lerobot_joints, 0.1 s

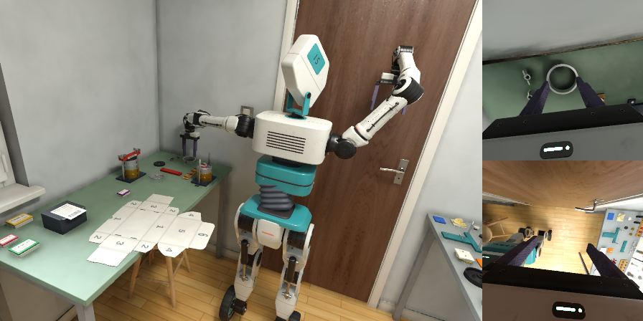R joints 1 146 20 74 -35 115 -172, 330 -385 1358, 0 0 -100, 0 -100 0, 128. L joints 64 78 -79 39 98 -77 -38, 334 748 859, 0 0 -100, 5 -100 0, 70. Torso joints 390. Base. Camera -1176 -247 1566, 86 34 -38, 40 -91 9
{"right_j1.pos": 0.6, "right_j2.pos": 145.7, "right_j3.pos": 20.4, "right_j4.pos": 74.2, "right_j5.pos": -35.3, "right_j6.pos": 115.1, "right_j7.pos": -172.0, "right_grip.pos": 100, "left_j1.pos": 64.1, "left_j2.pos": 78.3, "left_j3.pos": -78.9, "left_j4.pos": 38.6, "left_j5.pos": 98.2, "left_j6.pos": -77.1, "left_j7.pos": -38.1, "left_grip.pos": 55, "t1.pos": 390.1, "forward.pos": 0.0, "left.pos": 0.0, "turn_left.pos": 0.0}

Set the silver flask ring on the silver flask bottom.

{"right_j1.pos": 0.6, "right_j2.pos": 145.7, "right_j3.pos": 20.4, "right_j4.pos": 74.2, "right_j5.pos": -35.3, "right_j6.pos": 115.1, "right_j7.pos": -172.0, "right_grip.pos": 100, "left_j1.pos": 62.9, "left_j2.pos": 77.5, "left_j3.pos": -78.9, "left_j4.pos": 37.2, "left_j5.pos": 99.1, "left_j6.pos": -76.2, "left_j7.pos": -38.9, "left_grip.pos": 81, "t1.pos": 390.2, "forward.pos": -0.2, "left.pos": 0.0, "turn_left.pos": 0.0}
